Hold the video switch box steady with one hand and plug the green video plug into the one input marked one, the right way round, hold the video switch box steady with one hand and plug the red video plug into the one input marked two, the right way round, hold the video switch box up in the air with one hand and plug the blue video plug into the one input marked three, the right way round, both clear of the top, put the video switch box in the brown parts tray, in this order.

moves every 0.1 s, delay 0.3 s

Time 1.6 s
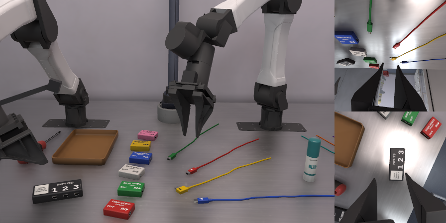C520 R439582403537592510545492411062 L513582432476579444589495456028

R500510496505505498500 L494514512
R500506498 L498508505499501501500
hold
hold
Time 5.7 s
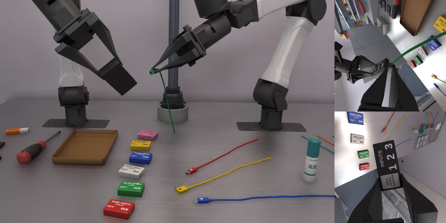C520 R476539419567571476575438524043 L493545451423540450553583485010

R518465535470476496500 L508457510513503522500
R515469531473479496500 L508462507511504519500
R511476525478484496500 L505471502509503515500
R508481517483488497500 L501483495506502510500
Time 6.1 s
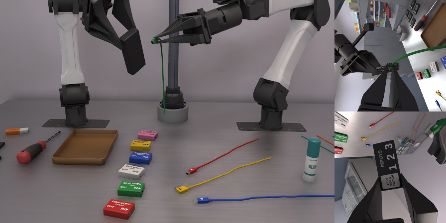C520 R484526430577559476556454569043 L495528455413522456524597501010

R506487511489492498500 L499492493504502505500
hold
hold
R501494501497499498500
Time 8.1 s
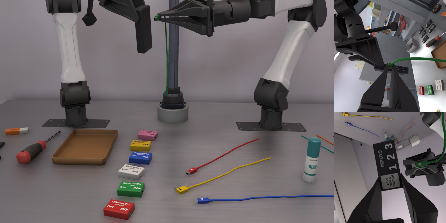C520 R488517441585548479535478591043 L496517455408509462504599514010

hold
hold
hold
hold
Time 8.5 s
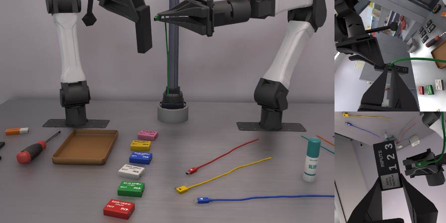C520 R488517441585548479535478591043 L496517455408509462504599514010

hold
L495500493500499501500
L490502487501498502500
L490503487
L494502490
L497501492
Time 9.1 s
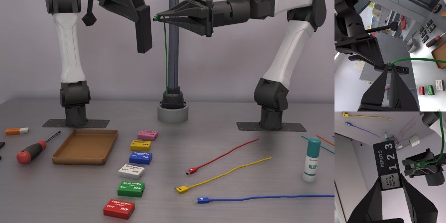C520 R488517441585548479535478591043 L495517453408509462504599515010

R502495501 L497501494499501500500
L498500496
hold
hold
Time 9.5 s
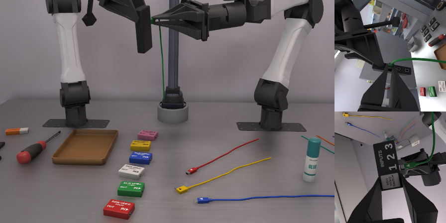C520 R488517441585548479535478591043 L493519450408508461502599515010

hold
hold
hold
R504493511501496497500 L500502491500496499500
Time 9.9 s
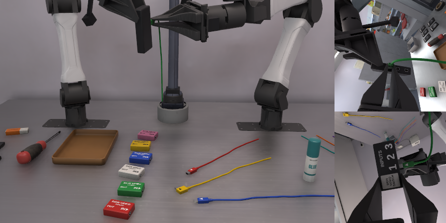C520 R488517441585548479535478591043 L492519449408509462503599515010

R507490524505492494500 L501508481501491498500
R511484547514486490500 L505517462503482495500
R515476574523478485500 L512530440505472491500
R517463607536469480500 L524548416507459486500
R517451635547462475500 L536562397508448482500
R516449639549462475500 L541562395507446481500
R516452632547464476500 L539559400506449482500
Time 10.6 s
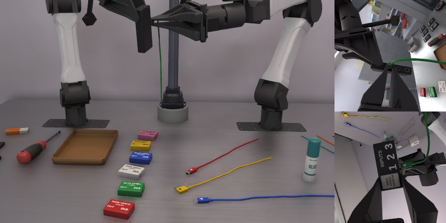C520 R488517443586548482532477592043 L492520448409510460504599516010

R516464600534473481500 L525541424504462488500
R514478562519484487500 L512522452502477494500
R508486519503495494500 L504504482499492499500
R500493487492503500500 L500490508497504503500
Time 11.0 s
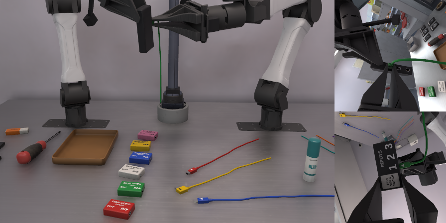C520 R488517444586548484531475592043 L492521447409512459505598517010

R500493488493502500500 L498494508499504501500
R501493496496500498500 L498499502500501500500
R503494501498498498500 L499500499
hold
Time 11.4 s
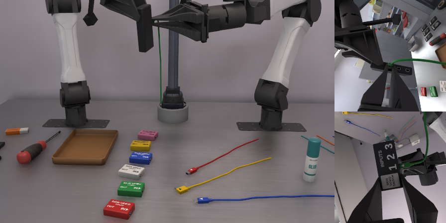C520 R488517442585548479535478591043 L492519448408508461502599515010

hold
hold
L499500500
L499500500500500500510
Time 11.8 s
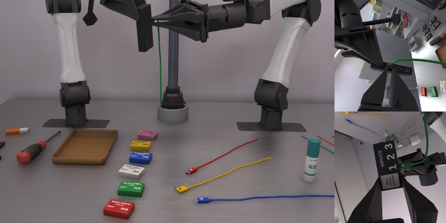C520 R489516441585547478535480592043 L492519448408508461502599515010

L499500501500500500509
hold
L499500500
L501499501
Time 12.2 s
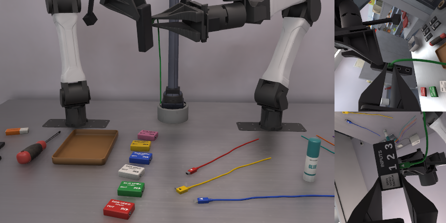C520 R489516441585547478535480592043 L492519448408508461502599515019

L508497507499501500500
L517494514
L528493521
L534496522499500499500
L528509515494499493500
R500499502500499499500 L518524504488497486500
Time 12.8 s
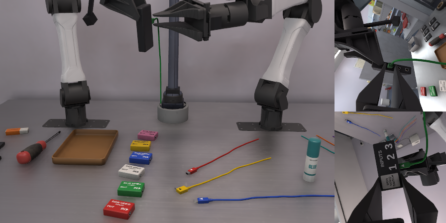C520 R488516441585547478535480592043 L495518450408508461502599515019

R497506498504503501500 L506538491484497480500
R494516494510507504500 L499544480483498476500
R489526490515512506500 L496546475482499475500
R487533489519515507500 L497545473482501475500
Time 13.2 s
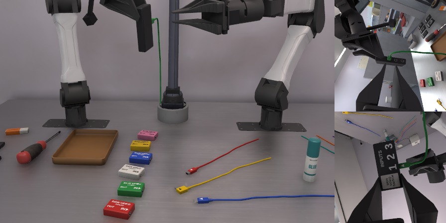C520 R488516441585547478535480591043 L505519456409511459509599506019

R485537491522518507500 L500544473481502476500
R483539492524519508500 L502543473482503476500
R481540494525521509500 L503543474483505475500
R481540495525521510500 L505544475484506474500
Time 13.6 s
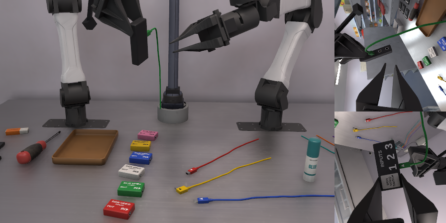C520 R485525438578558476549468581043 L504536448416529454540590484019

R480540499525522510500 L507544476484508474500
R478539502524522510500 L509544477485508475500
R476537505524522511500 L510544477486509475500
R476534506524522512500 L511543477487510475500
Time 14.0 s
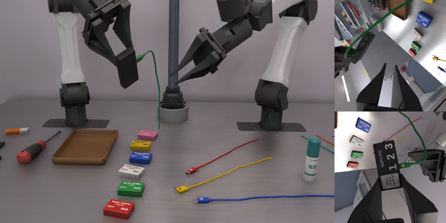C520 R478541435563575479572454552043 L505553438426545450565566463019

R477532509524522512500 L514544478488512474500
R477531512523522513500 L515545480488513475500
R479527513520520512500 L513542484490512478500
R481523511517518511500 L511539487492511482500
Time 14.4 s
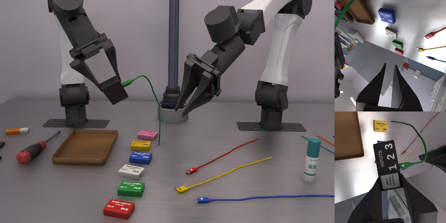C520 R469555436545588488589457514043 L509570430437559449576534445019

R485517509513513508500 L509532491495507487500
R490512507510509506500 L506524495498504492500
R495506505506505503500 L505514497499501496500
L502507499
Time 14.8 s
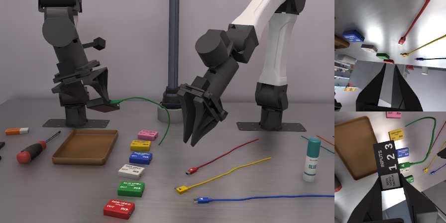C520 R461566440528596503594473481043 L514586424448569450572504430019

hold
hold
hold
hold
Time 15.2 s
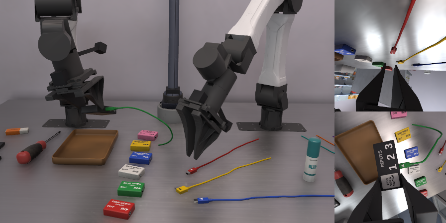C520 R458569442523597508594480472043 L515592423451572451569497427019

hold
hold
R499500502
hold
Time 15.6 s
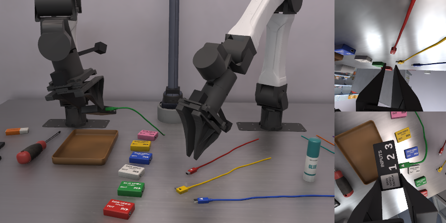C520 R458569442523597508594480472043 L515592423451572450569497428019

hold
L502507500501500499509
R500500502502501500500 L503512501501499499500
L503519502
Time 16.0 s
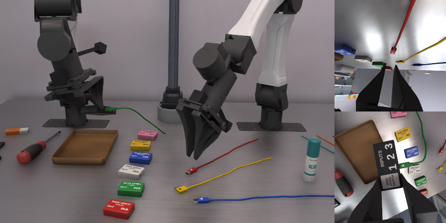C520 R458569441523597508594480472043 L515592423451572450569497428019

L502522502
L502519501
L502513500
hold
